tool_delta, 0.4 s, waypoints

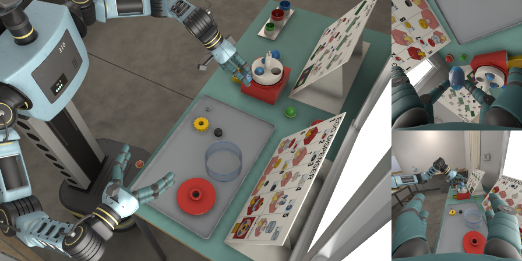R -171 731 382, 52 7 85, 84 13 -53, 112, tips 19 -66 131, 19 66 131, -19 66 131, -19 -66 131. L 86 830 756, 58 78 -22, -33 48 82, 112, tips 19 92 115, 19 -93 114, -19 -19 131, -19 20 131. Base. Camera 1061, -6 83 55, 100 7 0

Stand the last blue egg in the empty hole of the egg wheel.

R500500500500500500500 L389542528492506566500i500500500m500512496r500487496 B500500500
